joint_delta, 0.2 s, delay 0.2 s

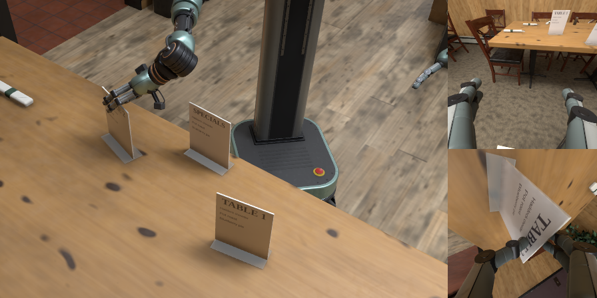R joints 15 32 70 -15 -93 41, 426 -638 926, -20 -70 -69, 67 -61 42, 23, tips 0 1 140, 12 41 147, -12 41 147. L joints -23 36 95 102 -31 6, 451 308 890, 71 -53 -47, -61 -79 -5, 126, tips 0 75 145, 12 -74 147, -12 -74 147. Torso joints 827. Camera 1600 -573 1858, -71 14 -69, 17 99 3

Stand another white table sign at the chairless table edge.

R499501502501500500483t500505497i500488502m500488502
